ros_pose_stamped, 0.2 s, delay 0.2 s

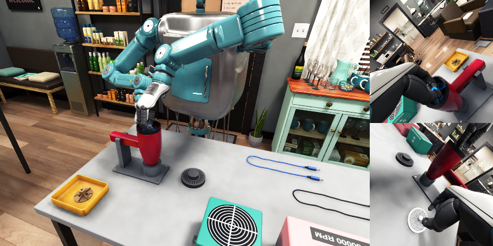R 341 -89 61, 0 0 -100, 89 46 0, 12, tips 15 28 124, 15 66 125, 6 44 74. L 453 41 200, 1 0 -100, -100 -9 -1, 6, tips 22 -34 124, 23 -57 124, 5 -53 123. Base. Camera 873 420 518, -76 -44 -48, -51 86 1
right_pose: {position: {x: 0.3415, y: -0.0894, z: 0.0606}, orientation: {x: 0.521, y: 0.853, z: -0.001, w: 0.001}}
right_gripper: {position: 0.0121}
right_thumb: {thumb_x: 0.0148, thumb_y: 0.0277, thumb_z: 0.1239}
right_index: {index_x: 0.0154, index_y: 0.0659, index_z: 0.1251}
right_middle: {middle_x: 0.0064, middle_y: 0.0437, middle_z: 0.0742}
left_pose: {position: {x: 0.4529, y: 0.0408, z: 0.2000}, orientation: {x: -0.738, y: 0.675, z: -0.006, w: 0.005}}
left_gripper: {position: 0.0056}
left_thumb: {thumb_x: 0.0218, thumb_y: -0.0344, thumb_z: 0.1245}
left_index: {index_x: 0.0234, index_y: -0.0572, index_z: 0.1244}
left_middle: {middle_x: 0.0052, middle_y: -0.0529, middle_z: 0.1229}
base: {forward: 0.0000, left: 0.0000, turn_left: 0.000}

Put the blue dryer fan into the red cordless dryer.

right_pose: {position: {x: 0.3426, y: -0.0896, z: 0.0604}, orientation: {x: 0.522, y: 0.853, z: -0.001, w: 0.001}}
right_thumb: {thumb_x: 0.0153, thumb_y: 0.0277, thumb_z: 0.1242}
right_index: {index_x: 0.0153, index_y: 0.0658, index_z: 0.1253}
right_middle: {middle_x: 0.0063, middle_y: 0.0436, middle_z: 0.0745}
left_pose: {position: {x: 0.4523, y: 0.0413, z: 0.1871}, orientation: {x: -0.680, y: 0.733, z: 0.000, w: 0.003}}
left_gripper: {position: 0.0000}
left_thumb: {thumb_x: 0.0180, thumb_y: -0.0605, thumb_z: 0.1135}
left_index: {index_x: 0.0214, index_y: -0.0457, index_z: 0.1202}
left_middle: {middle_x: 0.0052, middle_y: -0.0468, middle_z: 0.1192}
base: {forward: -0.0001, left: -0.0001, turn_left: 0.000}
